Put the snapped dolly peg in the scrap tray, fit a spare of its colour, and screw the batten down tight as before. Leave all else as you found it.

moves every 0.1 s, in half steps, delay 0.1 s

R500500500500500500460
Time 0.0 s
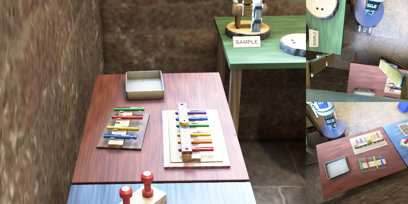C528 R586657706500600500500500400176e650474692

R492502485500508500460
R478504463500522500460
R462508437500538500460
R451510419500550500460
R446510407500556500460
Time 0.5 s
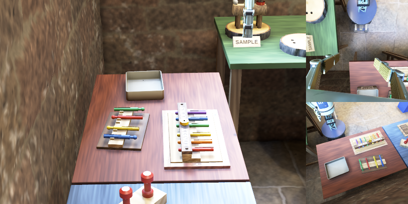C528 R581658696500600500479500402134e647475688

R443510403499556502460
R443510403497556501460
R443512403497558503460
R443512403497558503460
R443510403497558503470
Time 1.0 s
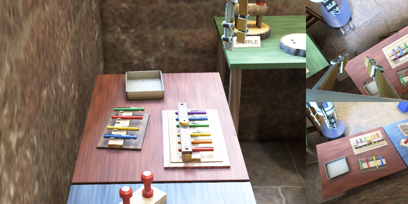C528 R566661671501600502432502427062e637481674

R443510403495558503500
R443510403495558503500
R443512403497558503500
R443512405497558503500
R443512405497558503500
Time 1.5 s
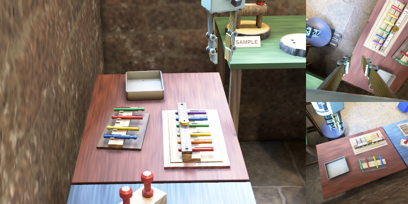C528 R549664642501600502402502478040e625491656

R443510405497558503500
R441512403497558503500
R443512403496556505500
R441512403496558505500
R443512403497558503500
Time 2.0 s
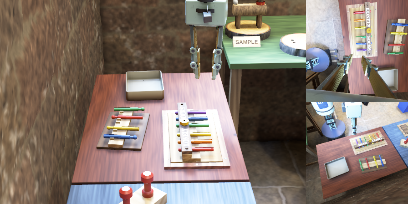C528 R534667617501600501405501532039e617503641

R443516405497558503500
R443524405497558503500
R446536413499558504500
R450552421499556504500
R463560439496544505500
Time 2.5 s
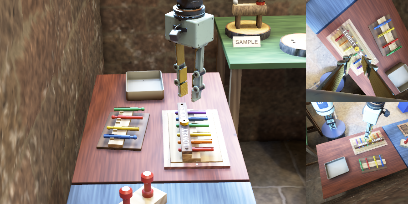C528 R520674593502600502435500576040e607520627

R477556467496528505500
R491538489496514505500
hold
hold
R499498502
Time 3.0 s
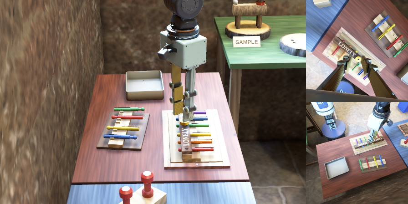C528 R517683588500600500446500584039e603526624

hold
hold
R503506509500500500495
R507514517
R507524517
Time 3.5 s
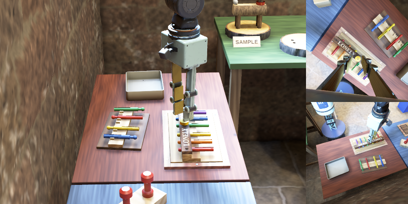C528 R517684589500600500446500584038e603526624

R504528508
R500530500
R500528500
R500516500
hold
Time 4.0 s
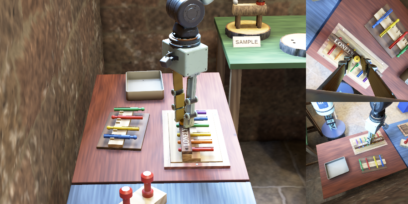C528 R518691591500600500446500584035e601529624

hold
R500500500
R500502500500500500483
hold
hold
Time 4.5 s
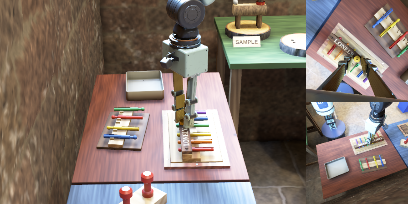C528 R518691591500600500446500584032e601529624

hold
hold
hold
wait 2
R500498500500466500500
R500498500500432500500
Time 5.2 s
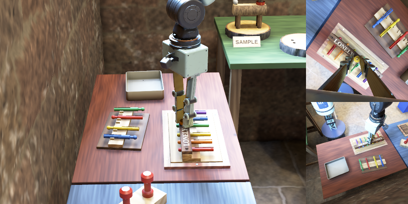C528 R518691591500600500444500583026e601529624

R500498500500418500500
R500498500500418500500
R500498500500418500500
R500498500500418500500
R500500500500418500500
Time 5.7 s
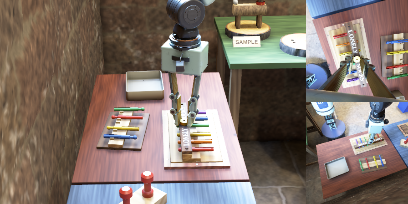C528 R518691591500600500404500529026e601529624

R500500500500418500500
R498500499500418500500
R498500499500416500500
R500500500500418500500
R500500500500418500500
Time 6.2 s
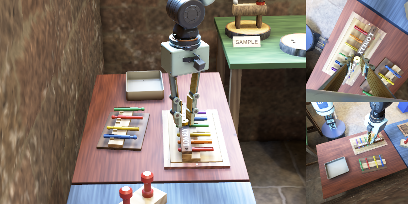C528 R518691591500600500415500447026e601529624

R500500500500418500500
R500500500500418500500
R500500500500418500500
R500500500500418500500
R500500500500418500500
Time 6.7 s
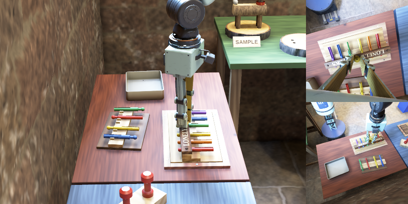C528 R518691591500600500468500405026e601529624

R500500500500418500500
R500500500500418500500
R500500500500418500500
R500500500500418500500
R500500500500418500500
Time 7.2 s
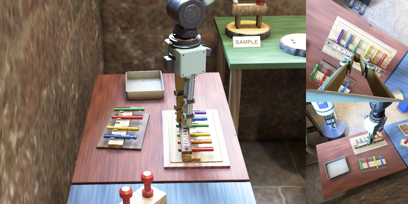C528 R518691591500600500550500413026e601529624

R500500500500418500500
R500500500500418500500
R500500500500416500500
R500500500500418500500
R500500500500418500500
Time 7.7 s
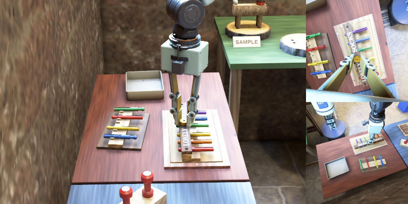C528 R518691591500600500594500466026e601529624

R500500500500418500500
R500500500500418500500
R500500500500418500500
R500500500500418500500
R500500500500418500500
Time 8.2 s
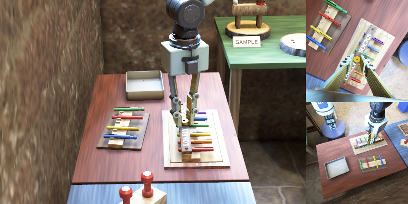C528 R518691591500600500591500541026e601529624

R500500500500418500500
R500500500500418500500
R500500500500418500500
R500500500500418500500
R500500500500418500500
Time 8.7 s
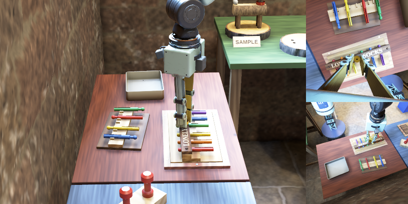C528 R518691591500600500537500593026e601529624

R500500500500418500500
R500500500500440500500
R500500500500472500500
hold
hold
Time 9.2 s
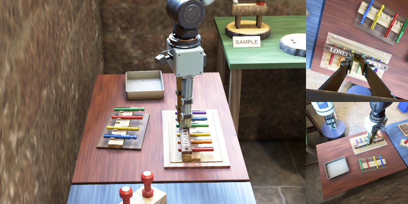C528 R518691591500600500479500598026e601529624

R500500500500502500510
R500500500500510500509
R500500500500538500500
R500500500500566500500
R500500500500580500500
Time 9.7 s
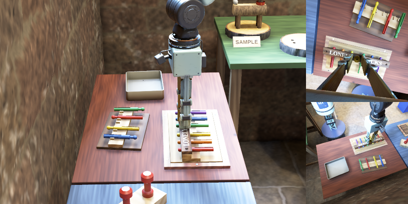C528 R518691591500600500498500600036e601529624

R500500500500582500500
R500500500500582500500
R500500500500582500500
R500500500500582500500
R500500500500582500500
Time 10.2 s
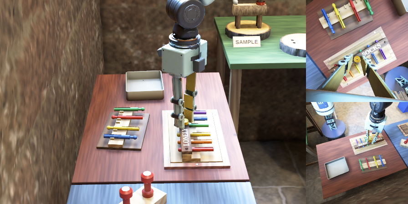C528 R518691591500600500568500573035e601529624

R500500500500582500500
R500500500500582500500
R500500500500582500500
R500500500500582500500
R500500500500582500500
